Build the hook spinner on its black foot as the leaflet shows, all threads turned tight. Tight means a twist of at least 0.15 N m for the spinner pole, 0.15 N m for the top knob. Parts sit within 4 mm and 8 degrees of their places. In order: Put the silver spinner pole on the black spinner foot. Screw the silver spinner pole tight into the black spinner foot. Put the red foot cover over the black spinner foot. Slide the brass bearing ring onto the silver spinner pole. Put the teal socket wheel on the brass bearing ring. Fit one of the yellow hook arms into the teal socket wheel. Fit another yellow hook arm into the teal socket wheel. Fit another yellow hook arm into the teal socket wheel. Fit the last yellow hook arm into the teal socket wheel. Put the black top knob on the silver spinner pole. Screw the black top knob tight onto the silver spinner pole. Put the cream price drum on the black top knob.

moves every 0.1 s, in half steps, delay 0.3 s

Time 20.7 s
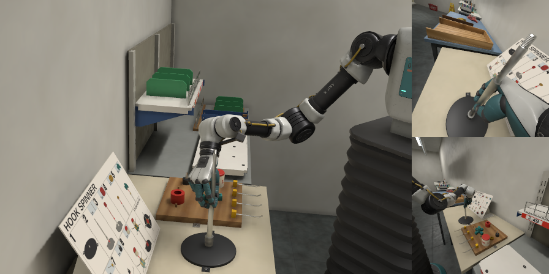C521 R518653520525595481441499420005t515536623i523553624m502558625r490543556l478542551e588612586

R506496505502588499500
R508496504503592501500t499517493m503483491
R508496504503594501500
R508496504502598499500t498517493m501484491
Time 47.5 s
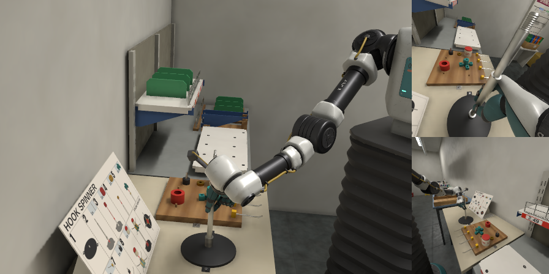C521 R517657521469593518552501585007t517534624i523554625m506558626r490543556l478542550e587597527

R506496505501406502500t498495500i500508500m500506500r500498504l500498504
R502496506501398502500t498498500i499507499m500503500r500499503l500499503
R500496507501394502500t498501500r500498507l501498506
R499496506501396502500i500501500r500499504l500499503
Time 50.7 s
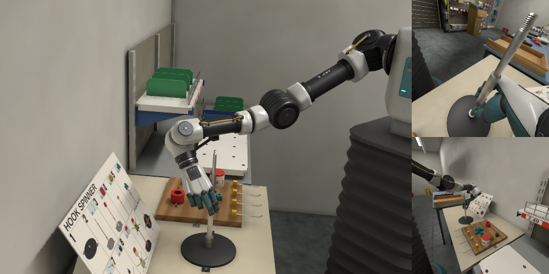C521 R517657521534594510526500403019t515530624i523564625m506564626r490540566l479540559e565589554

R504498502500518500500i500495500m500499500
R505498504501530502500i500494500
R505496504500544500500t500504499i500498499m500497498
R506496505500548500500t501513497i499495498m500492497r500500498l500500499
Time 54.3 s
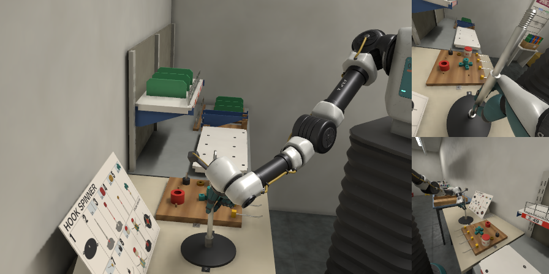C521 R518657521469593519554500584007t516534624i524555625m507557626r490543556l478542551e587597526

hold
hold
R503496501500500500500
hold
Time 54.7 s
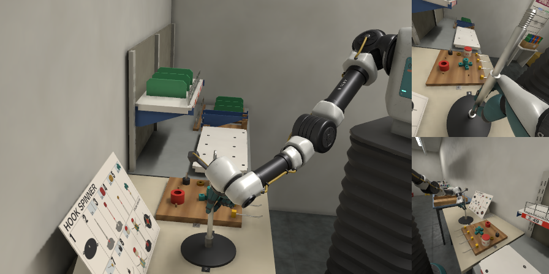C521 R518657521469593519554500584007t516534624i524555625m508557626r490543556l478542551e587597526

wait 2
R506496498500496500500t501517494i499494497m498488494
R508496497500488500500t500506498i499498499m499496498
R508496497499462498500t500499500i500501500m500501500
R507496500500438500500t500497500i500503500m501503500
R509496503500422500500t499495500i500504500m501505500
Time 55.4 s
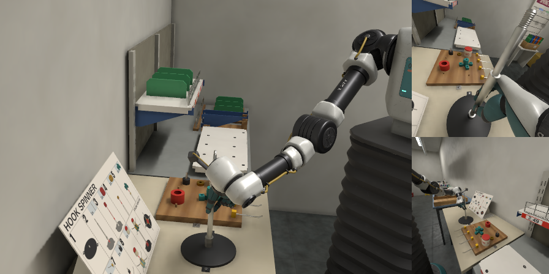C521 R518657521469593519552500585007t516533624i524555625m507557626r490543556l478542551e587597526

R506496505501410502500t499494500i500507499m500507499r500498504l500499504
R502496506501402502500t499498500i499507499m499505499l500499503
R500496507501398502500t499501500m499502500r500498507l501498506
R498496508501396502500i499501500m499500500r500500504l500500503
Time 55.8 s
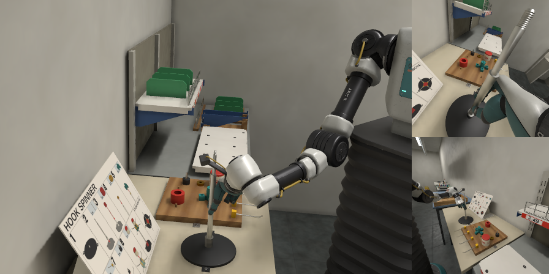C521 R518657520465594502508501600016t516529624i525560626m508561626r490543556l478542551e599610533

R497496507499394503500m499499500r500500504l500500503
R496494505499396503500i500498501l500500502
R497494502498400501500r500500502
R496496501500402500500r500500502
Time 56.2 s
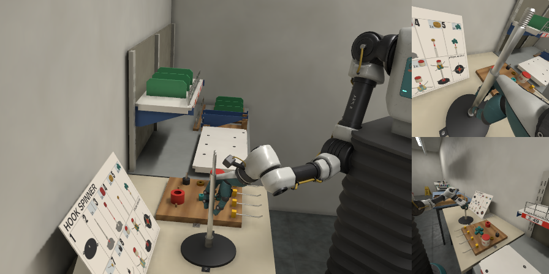C521 R518657521473594478437500578021t515529624i524565625m507565625r490541563l478540556e616622549

R496496501500406500500l500500501
R496496498498410501500r500499501
R496496498498414501500
R495496496499416498500l501499501
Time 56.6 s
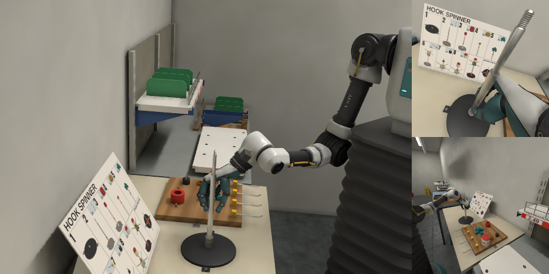C521 R518657521495594465401500515019t515529624i524564626m506564625r490541565l478540558e616625570

R495496496499418498500
R495496496499420498500
R497496495500420500500
R497496495500418500500
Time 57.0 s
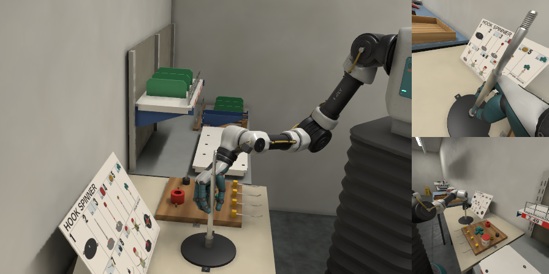C521 R518657521517594469411500453019t515529624i524564626m506564625r490540566l479539559e603619586

R497496495499416498500
R498494494499418498500
R501494494500428500500
R502494496501436502500
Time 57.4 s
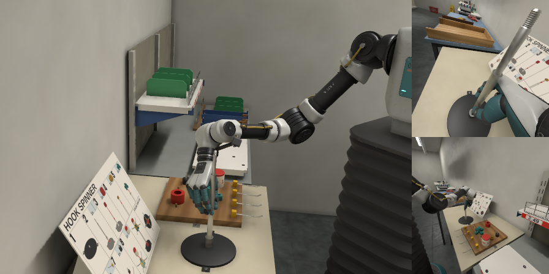C521 R517658521532594484454500411019t515529624i524564626m506564625r490540566l479539560e587611584

R504494495500446500500
R505494497500458500500
R504496499501468502500
R504496499501476502500
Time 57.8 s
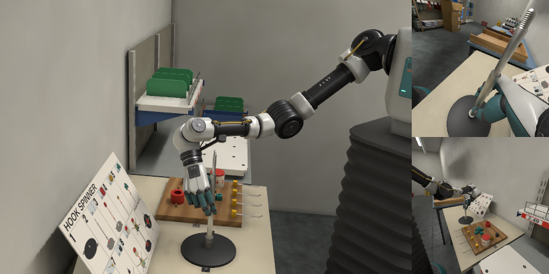C521 R517657520536593501503500400019t515529624i524564626m506564625r490540566l479539560e573600566

R504496499500486500500
hold
hold
hold
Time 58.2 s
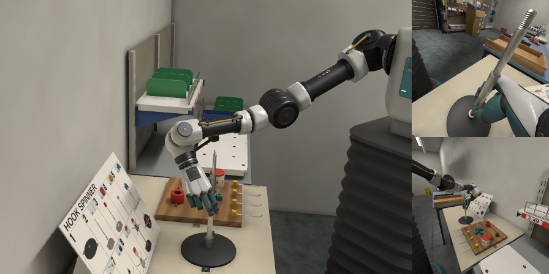C521 R517657520535593509525500403019t515529624i524564626m506564625r490540566l479539560e565588554

hold
hold
R507494503
hold
hold
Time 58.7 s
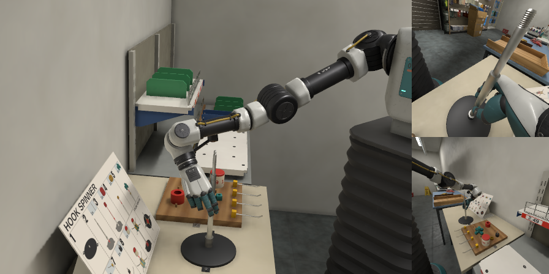C521 R517657520535593509526500403019t515529624i524564626m506564625r490540566l479539560e563584551

hold
R504494499501502502500t500504500i500494500m500496500
R504494499499506503500
R504496502498512501500t500504500i500493499m500496500
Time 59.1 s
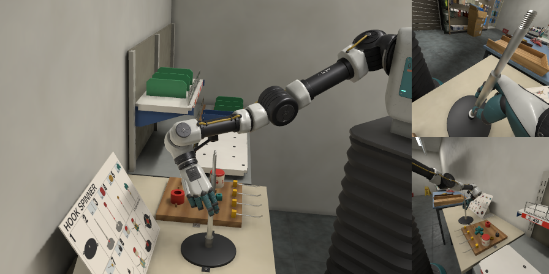C521 R517657521535593509526500403019t515529624i524564626m506564625r490540566l479539560e564586552

R504496502500518500500t500499500i500493499m500495500
R504496502500532500500i500494500
R505496504500544500500t500502500i499499500m500500499
R505496507500556500500t501511497i498497498m500497498r500500499l500500499
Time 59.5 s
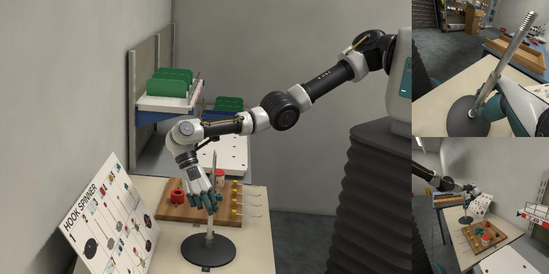C521 R517657521535594508522500402012t515532624i524558626m506560625r490540566l479539560e567591556

R505498507500568500500t502519494i498493496m500493496r500500497l500500497
R505498507500578500500t502522492i498490495m499489495l501500497
R505498507500584500500r500500497
R506496505500586500500t503519493m499488494r500500497l501501497
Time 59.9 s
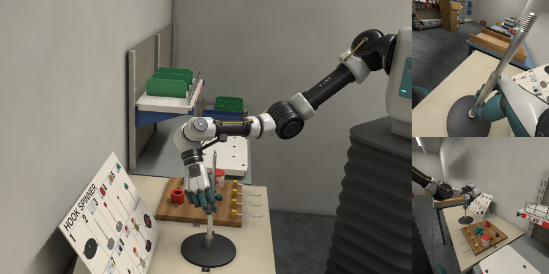C521 R517657521535594497491501400010t515533624i524556626m506560625r490540566l479539560e575603570

R505496504498586501500
R505496504498586501500i497490496m500486494r500500497l500500498
R508496504500586500500m499486494r500500497l500500498
R508496504503588501500
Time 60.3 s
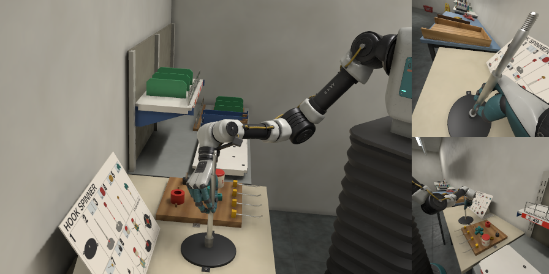C521 R518657521528593478437501423006t514536623i524555625m506561625r490540562l479539556e590613586

R508496504503590501500
R508496504503592501500t504518493i498488495r499501498l500501498
R509498503503594501500
R509498503503596501500
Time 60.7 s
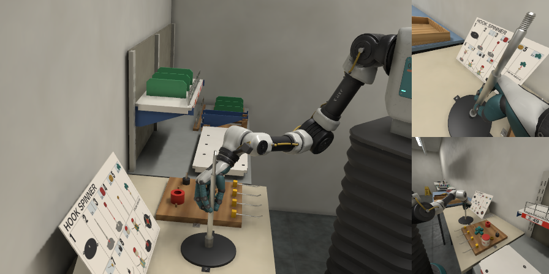C521 R518657521509593465403500475007t514536623i523556625m506561625r491540559l479540553e607621584

R511496502502604499500r500502499l500501499
R512496499502608499500
R512496499504588499500
R510496500503558498500
